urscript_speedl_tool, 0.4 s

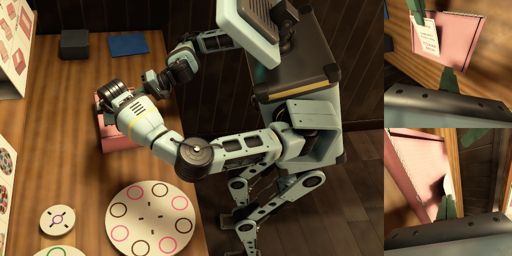R -143 1069 1091, -86 49 -16, -47 -87 -14, 0. L -206 1041 961, -19 90 39, 20 42 -88, 0. Base. Camera 2092, 5 74 67, 100 -7 0

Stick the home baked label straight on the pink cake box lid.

speedl(in_tool([0.002, -0.049, 0.037, 0.00, 0.00, 0.00]), a=5) # right
rq_move(218) # right
speedl(in_tool([0.022, -0.143, 0.140, 0.00, 0.00, 0.00]), a=5) # left
rq_move(255) # left
set_base([0.000, 0.000, 0.000])
